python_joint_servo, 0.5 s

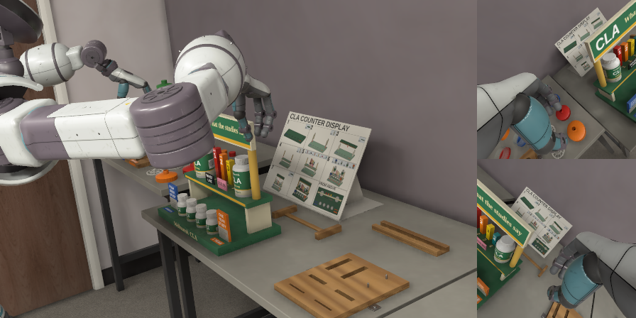R joints 128 72 -92 126 75 -69 45, 628 -271 369, 1 0 -100, 97 23 1, 23, tips 22 36 153, 33 79 155, 9 80 155. L joints 118 91 -87 120 84 -62 17, 594 457 331, 0 0 -100, -97 25 0, 48, tips 22 -23 153, 34 -92 155, 9 -92 154. Torso joints 481. Base. Camera -136 -1506 744, 47 83 -29, 85 -52 -10
right.servo_j([2.226, 1.255, -1.612, 2.201, 1.309, -1.203, 0.781])
right.gripper.move(0.023)
right.move_thumb(0.022, 0.036, 0.153)
right.move_index(0.033, 0.079, 0.155)
right.move_middle(0.009, 0.080, 0.155)
left.servo_j([2.066, 1.583, -1.516, 2.092, 1.471, -1.079, 0.296])
left.gripper.move(0.048)
left.move_thumb(0.022, -0.023, 0.153)
left.move_index(0.034, -0.092, 0.155)
left.move_middle(0.009, -0.092, 0.154)
torso.move(0.481)
base.move(0.000, 0.000, 0.000)

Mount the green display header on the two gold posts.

right.servo_j([2.159, 1.369, -1.618, 2.194, 1.318, -1.121, 0.636])
right.gripper.move(0.024)
left.servo_j([2.067, 1.583, -1.516, 2.091, 1.471, -1.080, 0.296])
left.gripper.move(0.049)
left.move_index(0.033, -0.093, 0.154)
left.move_middle(0.009, -0.093, 0.154)
